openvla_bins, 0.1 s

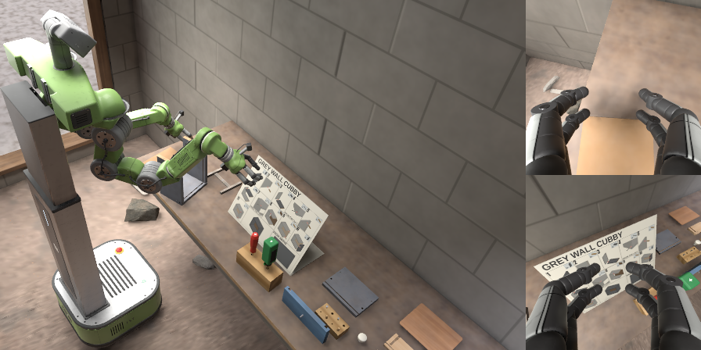R -30 0 1755, 63 46 62, 20 67 -71, 35, tips 18 -26 146, 18 26 146, -18 26 147, -18 -25 147. L -395 -186 2304, 26 35 90, 78 47 -41, 71, tips 18 44 146, 18 -43 147, -18 -44 147, -18 44 147. Base. Camera 2340, 8 -73 -67

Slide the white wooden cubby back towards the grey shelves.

128 128 128 128 128 128 71 128 128 128 128 128 128 128 128 128 128 128 128 128 130 129 128 128 129 144 128 128 128 128 128 128 128 128 128 128 128 128 128 128 128
